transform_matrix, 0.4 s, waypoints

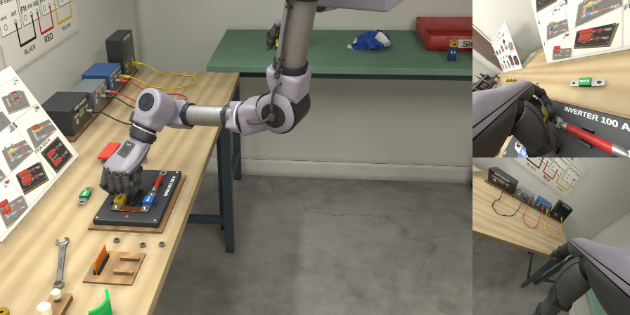R 407 -474 183, 0 0 -100, 100 0 0, 96, tips 15 -12 123, 26 105 124, 5 106 125, -16 106 122, -40 102 103. L 445 325 34, 0 -1 -100, -29 -96 1, 5, tips 15 -32 108, 22 -60 109, 5 -44 74, -11 -40 66, -27 -38 60. Base. Camera -372 1160 704, 46 -76 -46, -86 -50 -3
right matrix: 0.000 1.000 0.000 0.407 1.000 0.000 -0.001 -0.474 -0.001 0.000 -1.000 0.183; gripper: 0.096; thumb: 0.015 -0.012 0.123; index: 0.026 0.105 0.124; middle: 0.005 0.106 0.125; ring: -0.016 0.106 0.122; little: -0.040 0.102 0.103
left matrix: 0.958 -0.287 0.000 0.445 -0.287 -0.958 -0.012 0.325 0.004 0.012 -1.000 0.034; gripper: 0.005; thumb: 0.015 -0.032 0.108; index: 0.022 -0.060 0.109; middle: 0.005 -0.044 0.074; ring: -0.011 -0.040 0.066; little: -0.027 -0.038 0.060
base: 0.000 0.000 0.000

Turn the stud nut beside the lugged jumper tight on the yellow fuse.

right matrix: 0.000 1.000 0.000 0.408 1.000 0.000 0.000 -0.474 0.000 0.000 -1.000 0.183
left matrix: 0.766 0.643 0.004 0.445 0.643 -0.766 0.002 0.322 0.004 0.001 -1.000 0.035; middle: 0.005 -0.044 0.075; ring: -0.012 -0.041 0.065
